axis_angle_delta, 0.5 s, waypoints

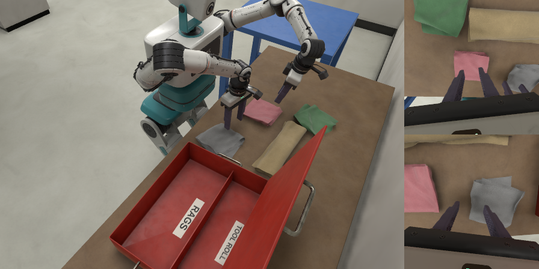R 352 -88 64, 0 0 -100, -20 -98 0, 66. L 462 86 138, -24 2 -97, 16 -98 -6, 39. Base. Camera 704 -803 904, -38 53 -76, 81 59 1

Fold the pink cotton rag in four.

right position: 0.3 -1.9 0.1; rotation: -0.57 0.22 -0.79 3.9
left position: -0.1 1.2 1.0; rotation: -0.30 -0.74 0.60 2.6
base: 0.0 0.0 0.0
